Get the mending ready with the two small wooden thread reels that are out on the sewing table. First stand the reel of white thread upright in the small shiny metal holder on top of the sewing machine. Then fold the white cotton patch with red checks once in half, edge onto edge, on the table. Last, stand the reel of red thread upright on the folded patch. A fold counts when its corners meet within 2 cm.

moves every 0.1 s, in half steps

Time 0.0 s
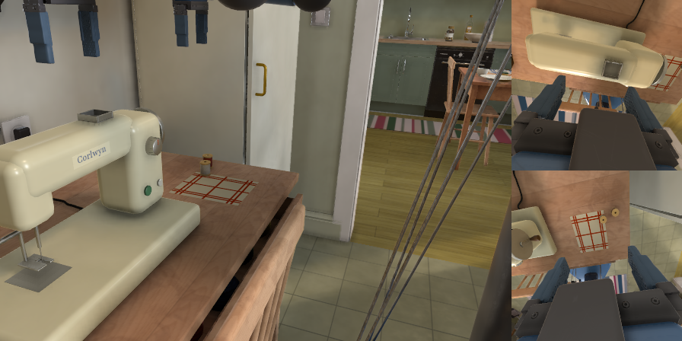C522 R461526526500600500535500594094e532491500 L424524425500600500534500594094e495490399

R500500500500500500460
R503510500500498503460 L495494493502498501500
R506526502502496504460 L485488483502496504500
R511552506502492507500 L472478467502492507500
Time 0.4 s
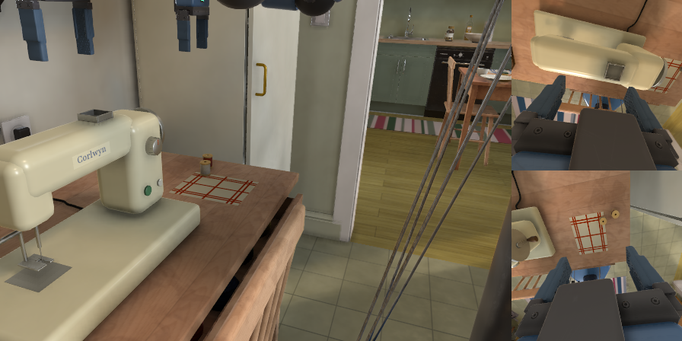C522 R461530526498600501532500595081e534493499 L421522422498600501532500595094e494490398

R514576508501488511460 L459470452502490510500
R518592509501484514473 L452462438503488513500
R520598511503484515500 L450458431503486513500
R520602511503484515500 L451458430503484513500
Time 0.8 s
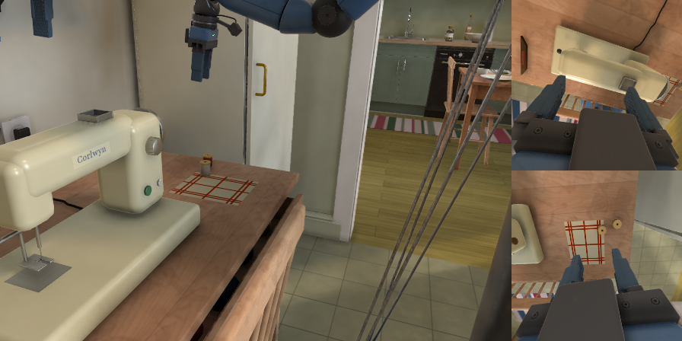C522 R465551529488599501521501598047e544505498 L410514408489599502522500597094e490486391

R520602511503482515500 L459462433503486513500
R520600511503484515500 L469468446502490510500
R518592509504484514500 L480478464501494506500
R514574508504488511500 L489488481500496503500
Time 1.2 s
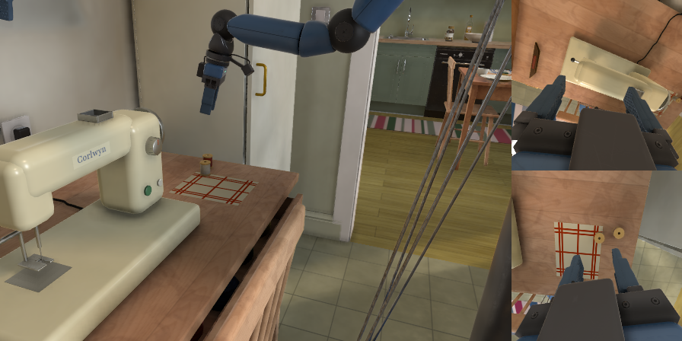C522 R469572531477597502508500600047e554513496 L404508398483598503515500599094e487483385

R511552506501492508500 L495494493
R507528503
R502508501500498503500
hold
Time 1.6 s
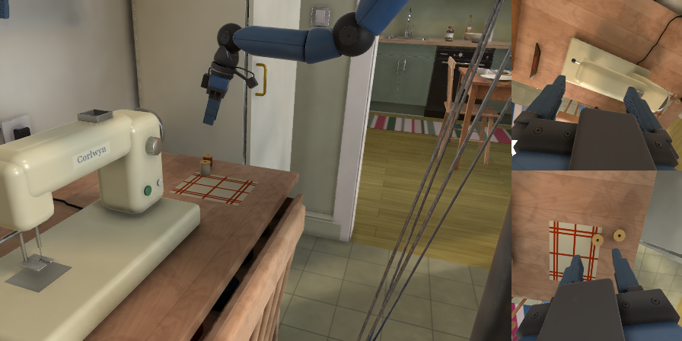C522 R470578532474596501505500600047e557515496 L404507397483598503515500599094e486482385

hold
hold
hold
R502504501 L502504501
R502516501e500518500 L502518501e502520501
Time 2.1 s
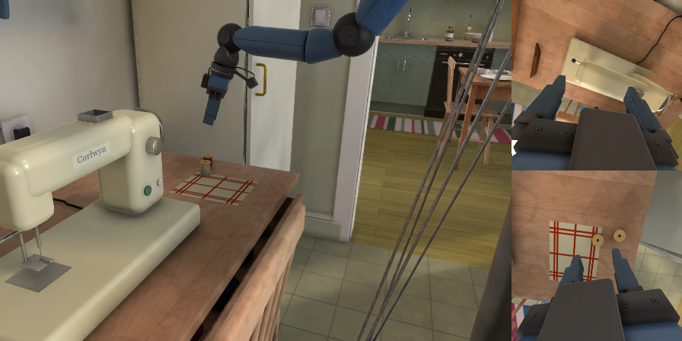C522 R470578532474596501505500600047e557515496 L404508397483598503515500599094e486483385

R500532500e500536500 L500534500e500538500
R500546500e498544499 L500544500e500546500
R498552499e497540500 L498550499e503548500
R500548500e498540499 L500548500e503546500
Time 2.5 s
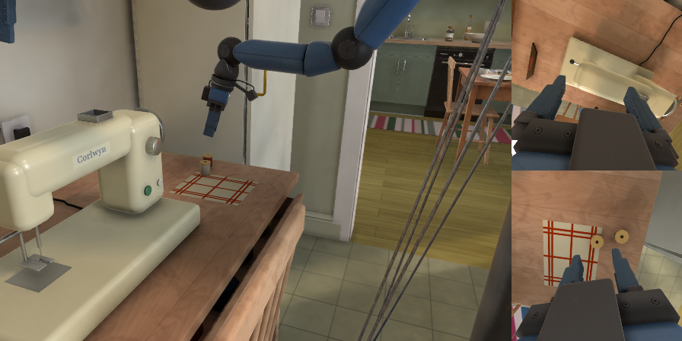C522 R470588532474597501505500600047e557523496 L404518397482598503515500599094e487492385

R500540500e500540500 L500540500e502542501
R503536500e500540500 L500536500e500540500
R503536500e500540500 L501538498e500540500
R500532500e500540500 L501532498e500538500
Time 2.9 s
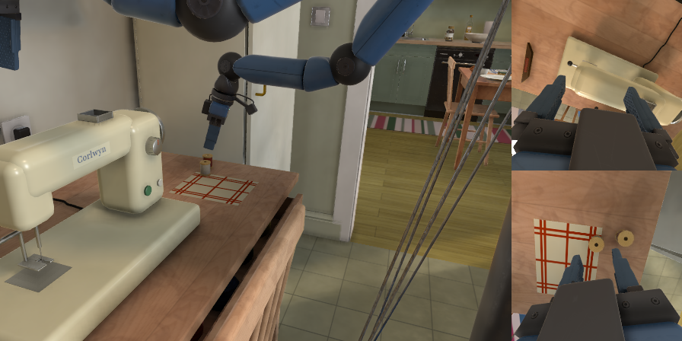C522 R470597532474597501505500600047e557533496 L404527397482598503515500599094e487501385

R500518500e500530500 L500516500e499526502
hold
hold
L503500500
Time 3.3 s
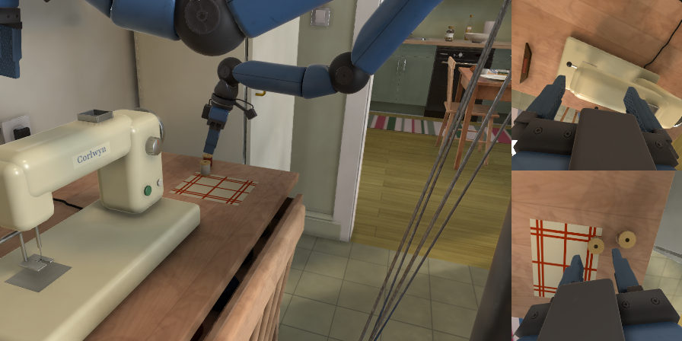C522 R470599532474597501505500600047e557536496 L404529397482598503515500599094e486504385

hold
hold
R497510500
R493526499
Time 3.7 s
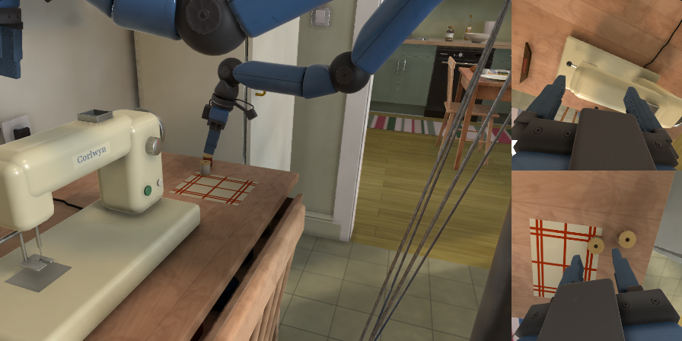C522 R470600532474597501505500600047e557536496 L404529397483598503515500599094e486504385

R488542498
R484552500
R487550500
R488540498
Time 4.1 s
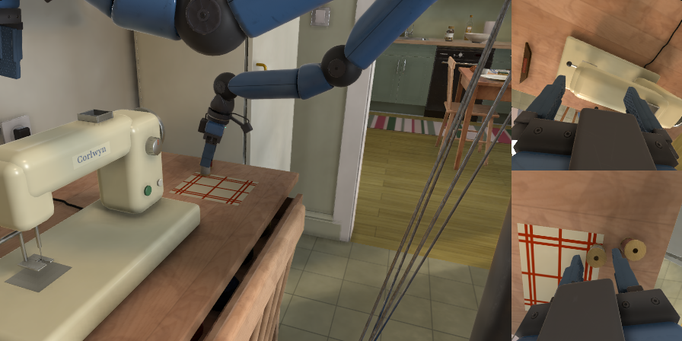C522 R467611532474597501505500600047e552532498 L404529397483598503515500599094e486504385

R493524499
hold
hold
hold
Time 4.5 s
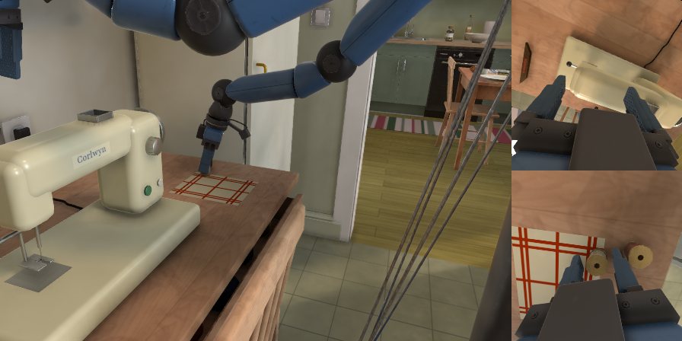C522 R466614531474597501505500600047e550530499 L404529397483598503515500599094e486504385

R500500500500500500460
R500500500500500500460
R500500500500500500460
hold
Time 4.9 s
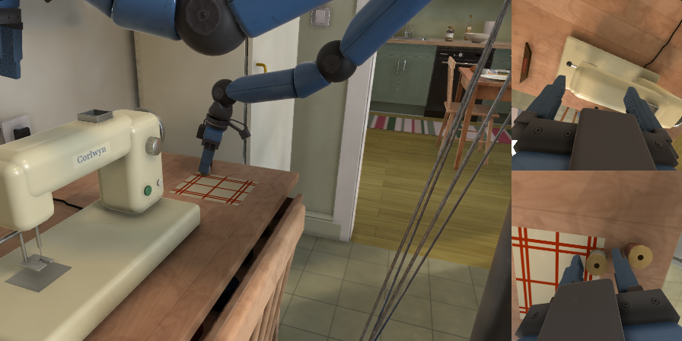C522 R466614531474597501505500600047e550530499 L404529397483598503515500599094e486504385

hold
R500498500500500500463
hold
R501488498
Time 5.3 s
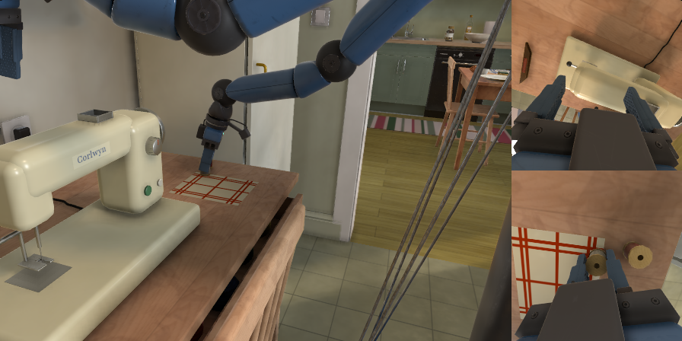C522 R466614531474597501505500600030e550530499 L404529397483598503515500599094e486504385

R501472498
R500452497
R499430494
R498418490
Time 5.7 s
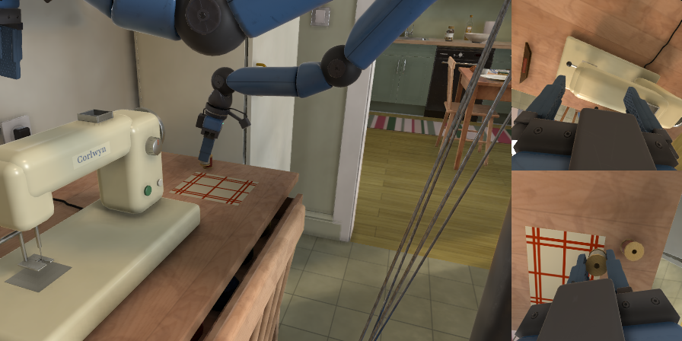C522 R466603531474596501505500600030e553533497 L404529397483598503515500599094e486504385

R494416485
R489414476500498500500
R486410466500496500500
R484406459498496499500
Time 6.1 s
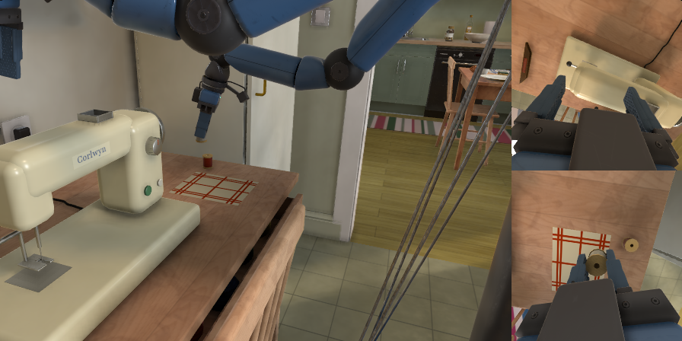C522 R464584526474596501504500600030e553534495 L404529397483598503515500599094e486504385

R483404458498496499500
R481406456500496500500
R482408455500496500500
R481408451500496500500
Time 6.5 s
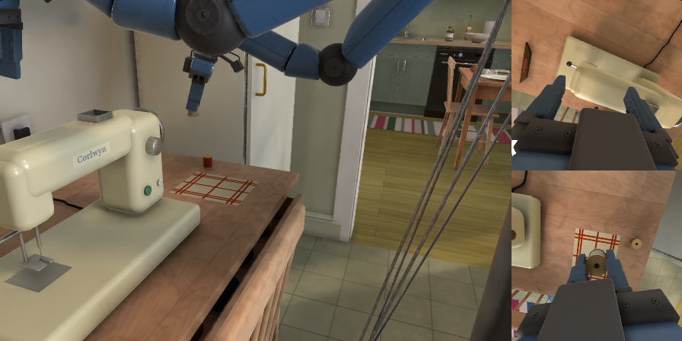C522 R460563516474596500501500600030e548531492 L404529397483598503515500599094e486504385

R479412447500496500500
R477420440498496499500
R473426432498496499500
R469434424500494500500
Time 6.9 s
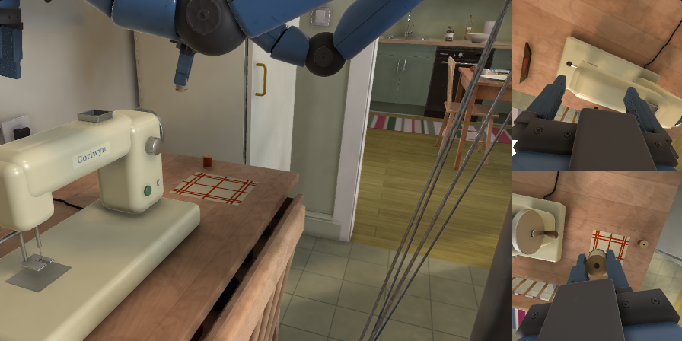C522 R455544502474597499498500600030e539525488 L404529397483598503515500599094e486504385

R467444417500492500500
R466456411500492500500
R465466407500492500500
R463476406500490500500
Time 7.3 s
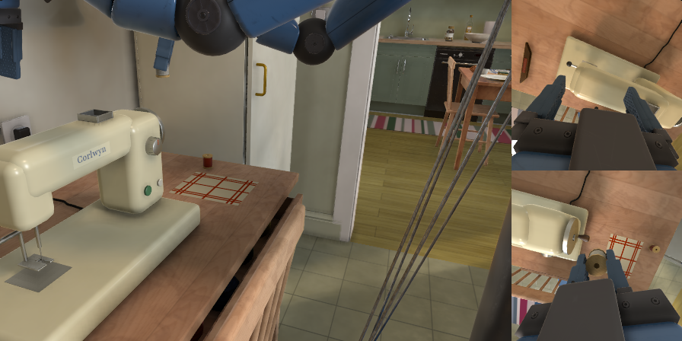C522 R447534483474597498492500600030e531517479 L404529397483598503515500599094e486504385

R461486405500490500500
R463492403499492502500
R463496403499492502500
R461498402499492502500
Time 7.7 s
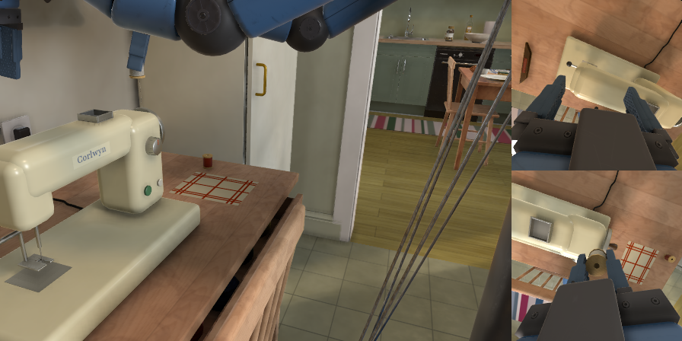C522 R438532461475597496485500599030e526509469 L404529397483598503515500599094e486504385

R461498402499492502500
R463498406500492500500
R465500413500492500500
R473500429499494502500
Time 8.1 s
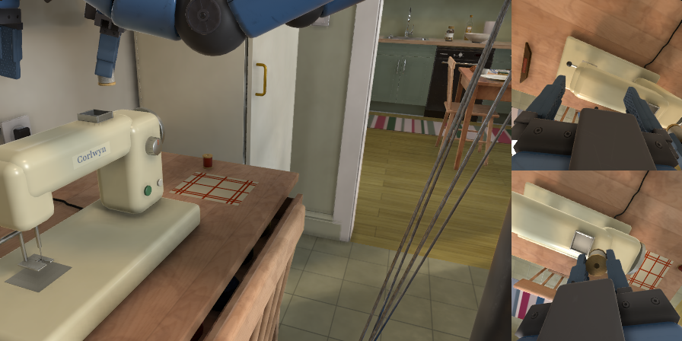C522 R430532440475597495479500598030e520496458 L404529397483598503515500599094e486504385

R482498452499496502500
R492498475
R498498493
hold
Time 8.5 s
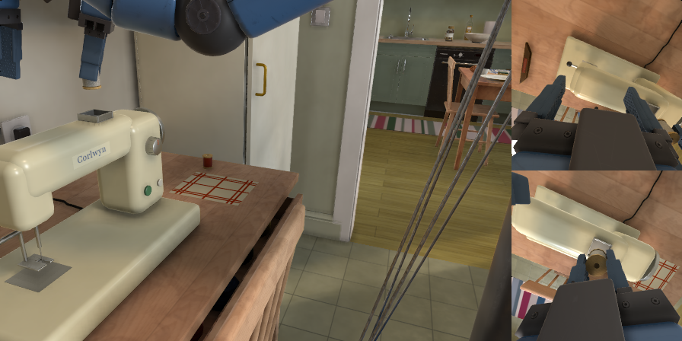C522 R427532433475597494477500597030e519491455 L404529397483598503515500599094e486504385

hold
R500502500
R500514500
R502528501
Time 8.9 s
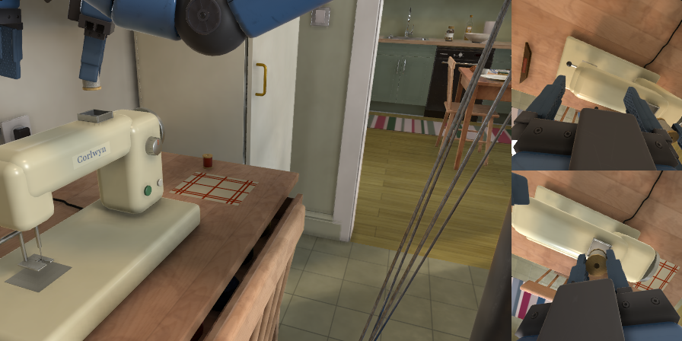C522 R427534433475597494477500597030e519491455 L404529397483598503515500599094e486504385

R502542501
R500544503
R500536503
R502528501
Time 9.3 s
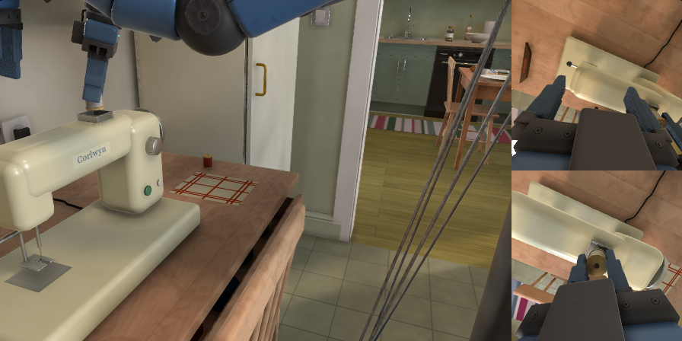C522 R427543433475597494477500597030e520493455 L404529397483598503515500599094e486504385

R501522498
R501518498
R500508500
R500502500
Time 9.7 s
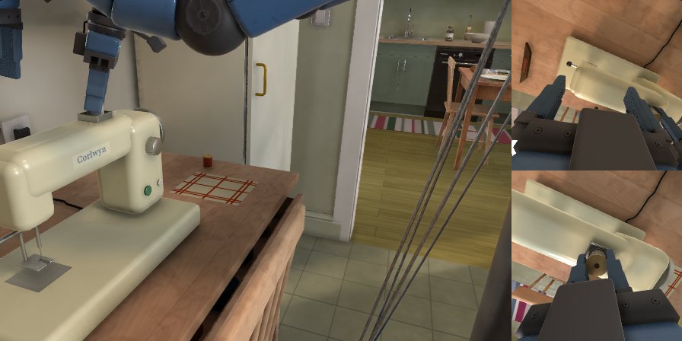C522 R428546433475597494477500597030e520494455 L404529397483598503515500599094e486504385

hold
hold
R500502500500500500520
hold
hold
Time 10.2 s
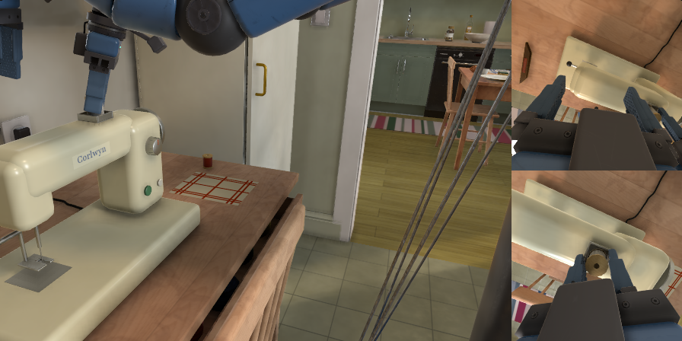C522 R428547433475597494477500597044e520494455 L404529397483598503515500599094e486504385

hold
hold
hold
R498490499498500509500
R496474499495500522500
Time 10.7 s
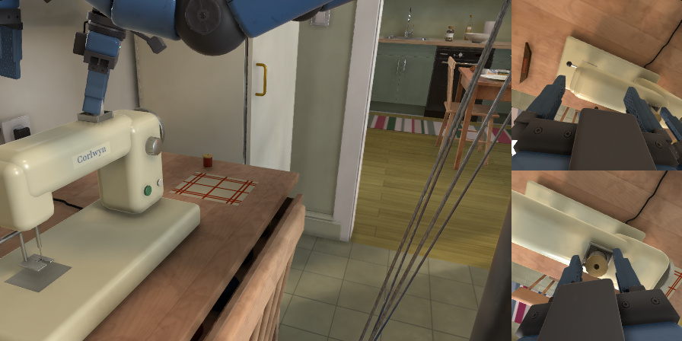C522 R427546433472596493477500597050e521497455 L404529397483598503515500599094e486504385

R497462503495498529500
R507450511495494532500
R523452526497490529500
R548472549505482522500
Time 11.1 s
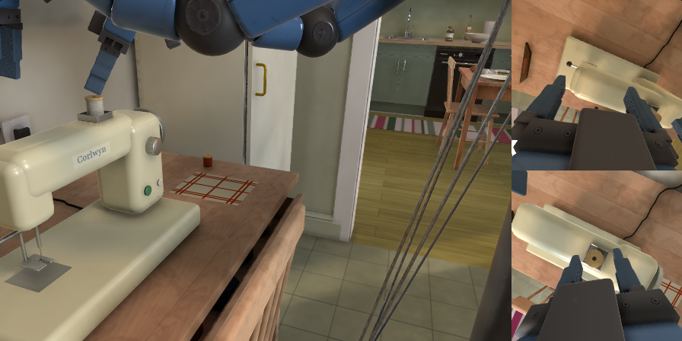C522 R429536436452587488473498596050e530514459 L404529397483598503515500599094e486504385

R567492567512474517500
R575500573516472513500
R576500574518472507500
R578502576522472502500
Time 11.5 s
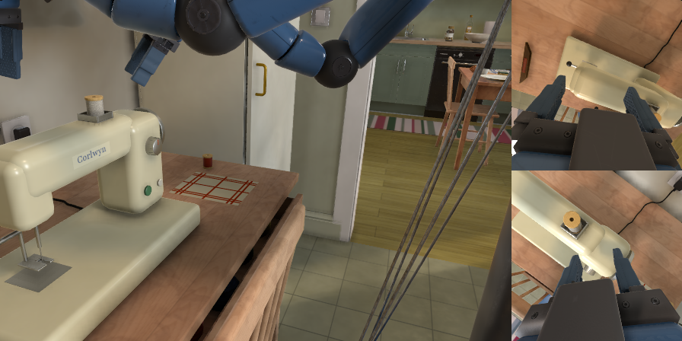C522 R444535451446583487455485588050e543529467 L404529397483598503515500599094e486504385

R578508576523474498500
R578516576523474493500
R578524576524472489500
R576536572524470483500
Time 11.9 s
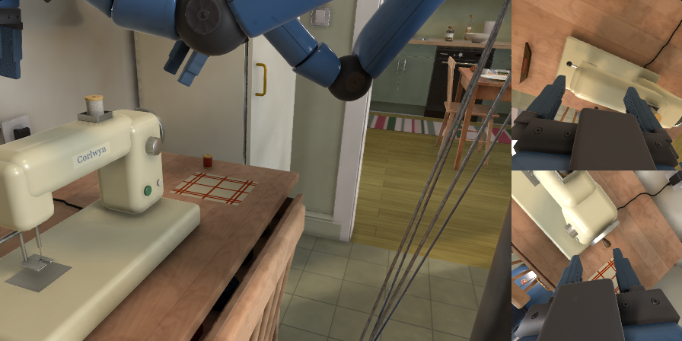C522 R462538468451587491438472573050e553537474 L404529397483598503515500599094e486504385

R571548568522472479500
R568562562519478477500
R563574556515482479500
R555582550510486478500
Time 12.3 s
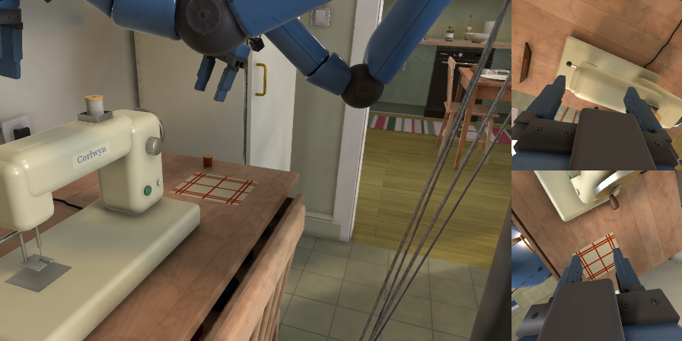C522 R477551482466594496422474556050e562542478 L404529397483598503515500599094e486504385

R549588545508488478500
R542594537506490477500
R537596530505490478500
R534596528504488480500
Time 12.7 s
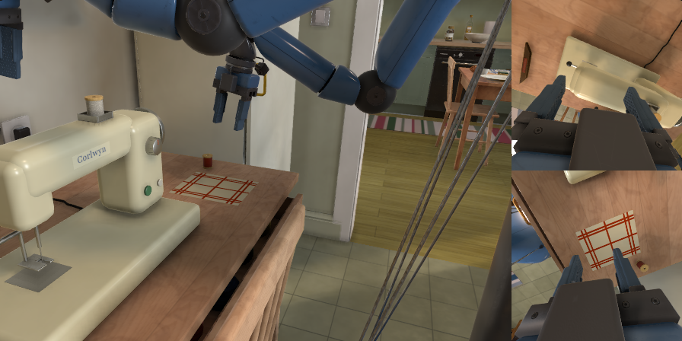C522 R486572490483599498413486548050e569545480 L404529397483598503515500599094e486504385

R534598528501488480500
R534598528502490481500
R534594528503490484500
R531588525500490487500
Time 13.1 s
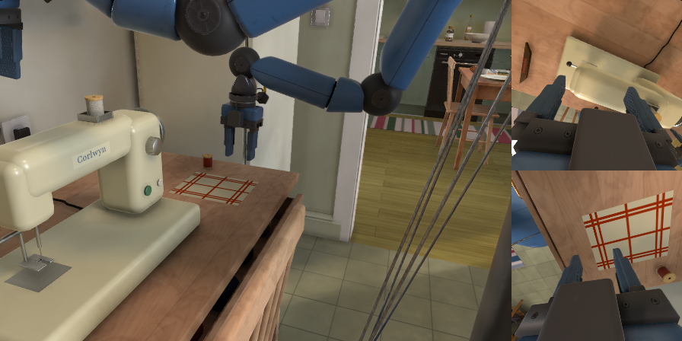C522 R494594497498600498408499540050e573546481 L404529397483598503515500599094e486504385

R526578521500490490500
R519556515501492493500
R512534510
R506514505
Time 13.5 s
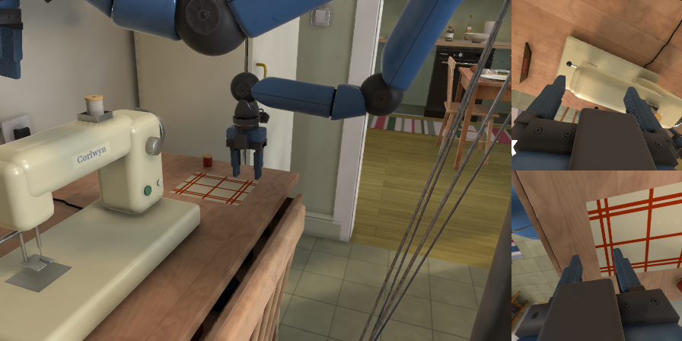C522 R498607500504600498406504535050e574546482 L404529397483598503515500599094e486504385

hold
hold
hold
R497516500500500497487
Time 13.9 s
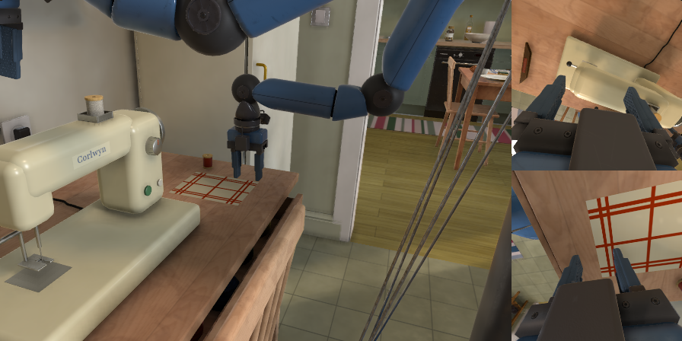C522 R498608501504600498406504535050e574546482 L404529397483598503515500599094e486504385

R493532502
R492538504
R492538504
R496532502
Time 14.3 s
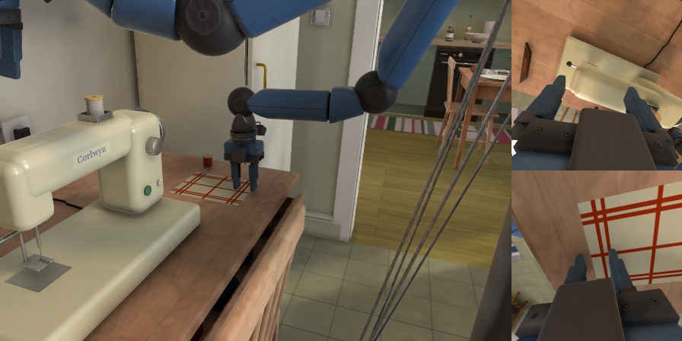C522 R497617501505600498407506535037e571545483 L404529397483598503515500599094e486504385

R501522498500500500500
R512512494
R526506490
R547506484
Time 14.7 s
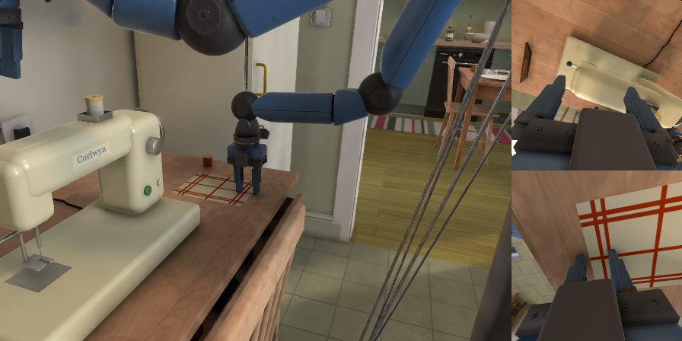C522 R500618500504600499406504535038e573546482 L404529397483598503515500599094e486504385

R560506479
R567506474
R570506474
R569506476
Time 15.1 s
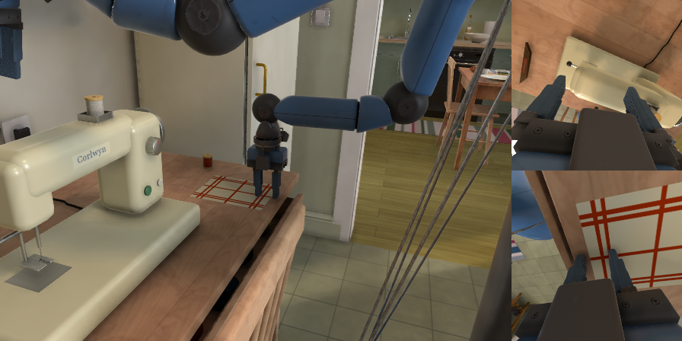C522 R513618495504600499406504535038e587550478 L404529397483598503515500599094e486504385

R562506478
R548506482
R534504486
R522500492499500502500
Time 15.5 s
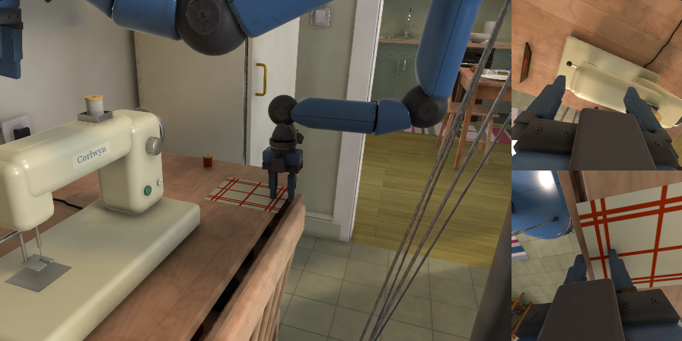C522 R522618492504600499406504535037e597551476 L404529397483598503515500599094e486504385

R513494497502500507500
R506492502506500515500
R506494505506500521500
R507498508510500526500
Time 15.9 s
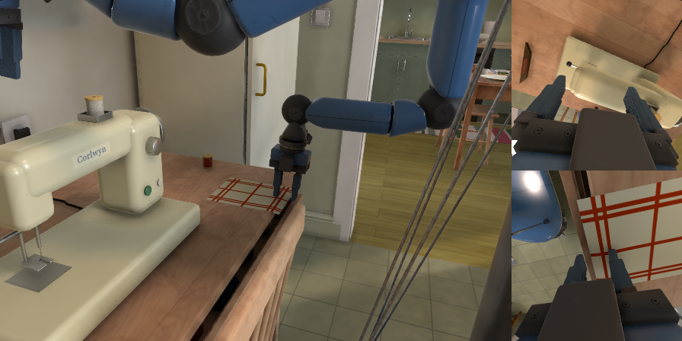C522 R523617493491600503407490535037e605551474 L404529397483598503515500599094e486504385

R507500511512500530500
R507502513512500530500
R504502514512500530500
R503500513512500533500
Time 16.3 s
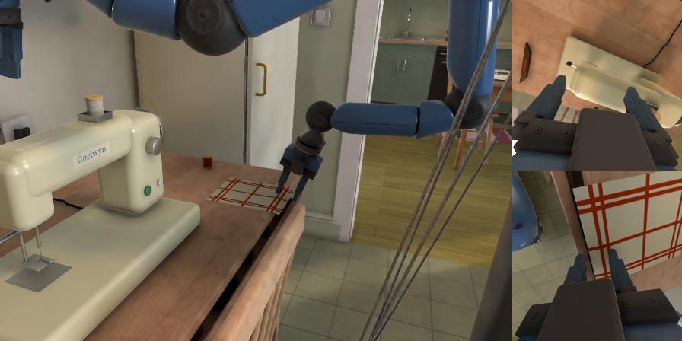C522 R524618495468594512412466533037e618550471 L404529397483598503515500599094e486504385

R506500512512500533500
R504500514513500531500
R503500513513500531500
R503502513510500532500
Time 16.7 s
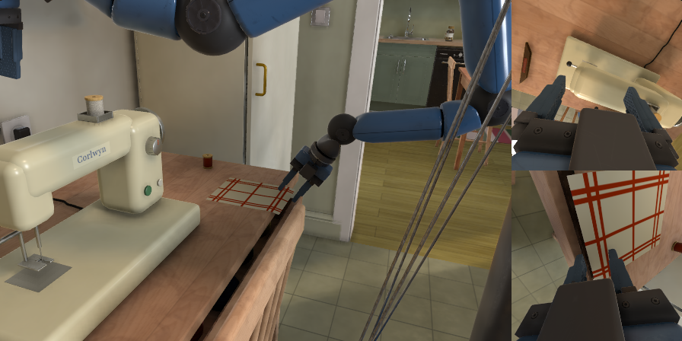C522 R525618498446582520423443528037e630547467 L404529397483598503515500599094e486504385

R501502514512500533500
R499502514512500533500
R499500514510500532500
R500500513510502529500
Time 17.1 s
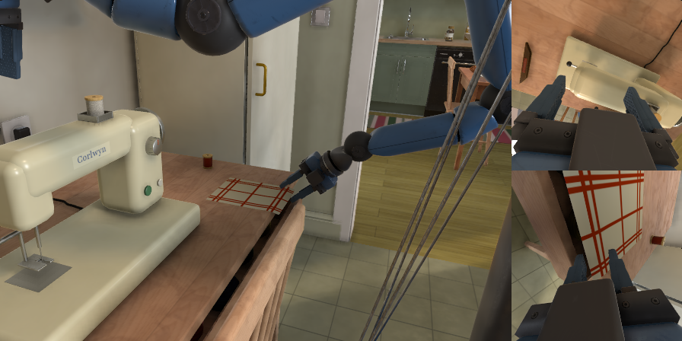C522 R525618501428565526439424523037e635544464 L404529397483598503515500599094e486504385

R500500510511502527500
R499500507509500520500
R501500506506500512500
hold
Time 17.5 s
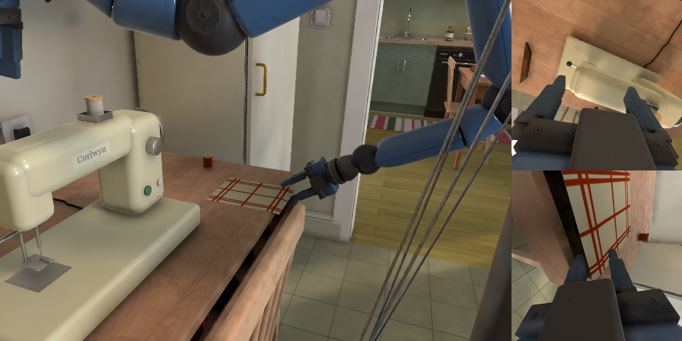C522 R525619503421553530450415518037e635544463 L404529397483598503515500599094e486504385

hold
R500498500
hold
hold
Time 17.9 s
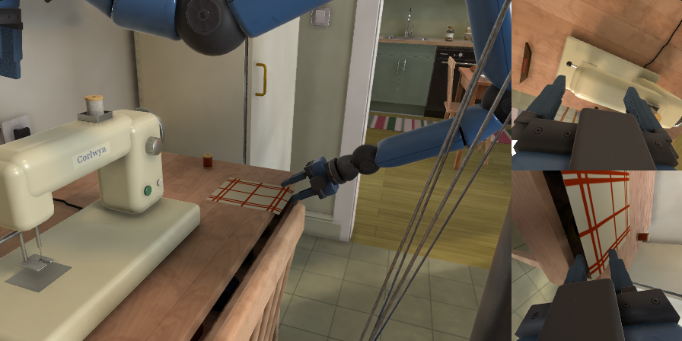C522 R525618503421553530450415518037e635544463 L404529397483598503515500599094e486504385

R500500500499500502495
hold
hold
hold
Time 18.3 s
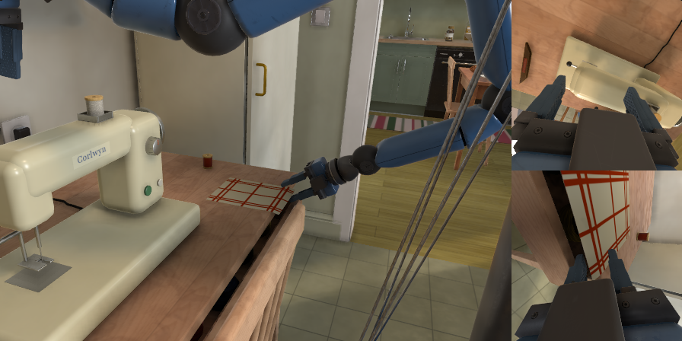C522 R525618503420553530451415519032e635544463 L404529397483598503515500599094e486504385

hold
R500500500500500500495
hold
R500498500500500500495
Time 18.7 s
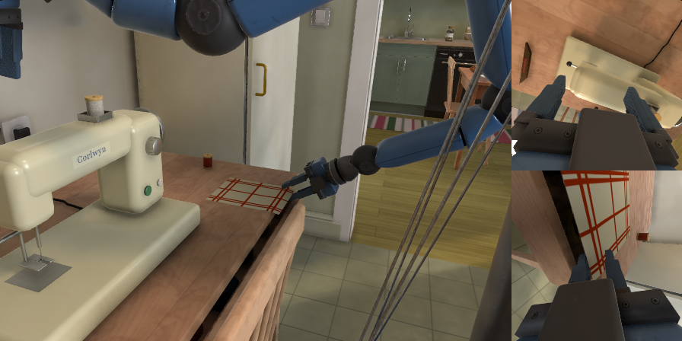C522 R525618503420553530451415519022e635544463 L404529397483598503515500599094e486504385

hold
R502500501500500500495
hold
R500500500500500500495
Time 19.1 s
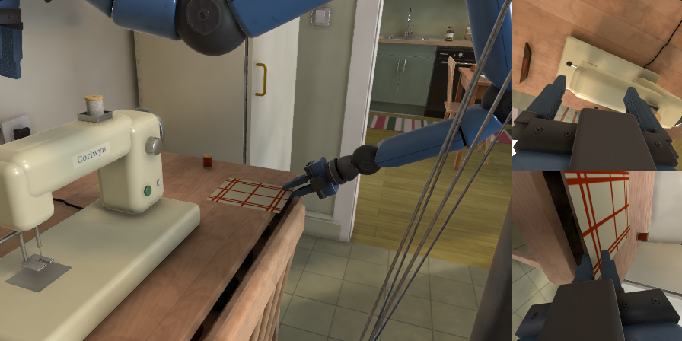C522 R525618503421553530451415519012e635544463 L404529397483598503515500599094e486504385

hold
R500500500500500500497
hold
R500498500500500500497
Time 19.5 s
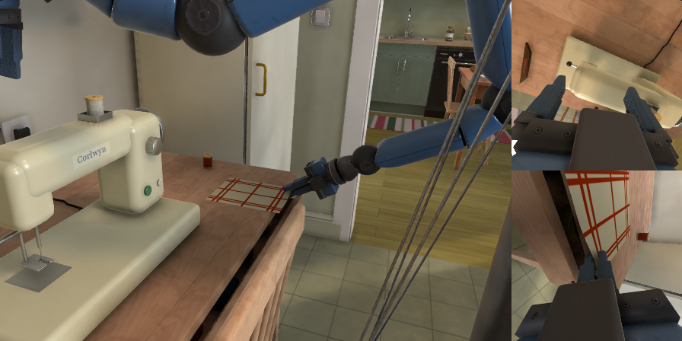C522 R525618503420553530451415519004e635544463 L404529397483598503515500599094e486504385

hold
R504504498500500497497
hold
hold
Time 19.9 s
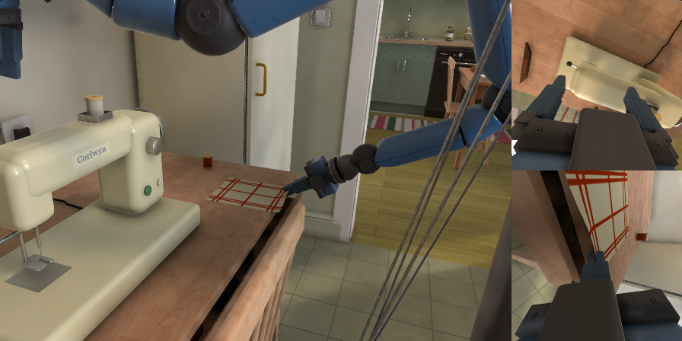C522 R525618503420553530451415518002e635544463 L404529397483598503515500599094e486504385

R503504500498500499505
hold
hold
hold
